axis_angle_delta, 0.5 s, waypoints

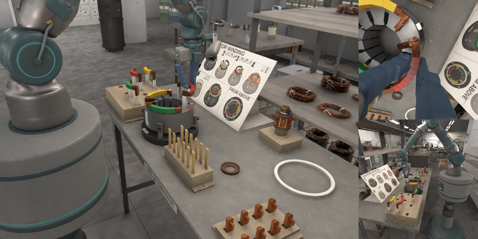R 560 -74 175, -1 0 -100, 95 -32 -1, 15. Base. Camera -228 -739 567, 65 60 -46, 68 -73 0

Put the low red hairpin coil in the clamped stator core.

position: 0.0 0.0 -3.8; rotation: -0.25 0.96 0.09 0.1; gripper: 0.0
